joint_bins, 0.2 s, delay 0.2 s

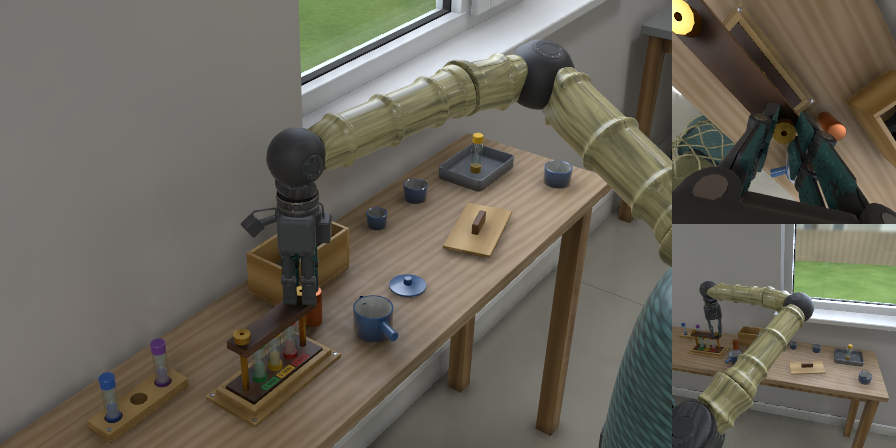R joints 111 31 80 103 108 87 43, 705 -17 139, 0 0 -100, 46 -89 0, 23. Torso joints 412. Camera 11 980 1001, 45 -72 -52, -85 -53 -1

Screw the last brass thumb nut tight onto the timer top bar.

134 126 120 128 132 122 206 41 128
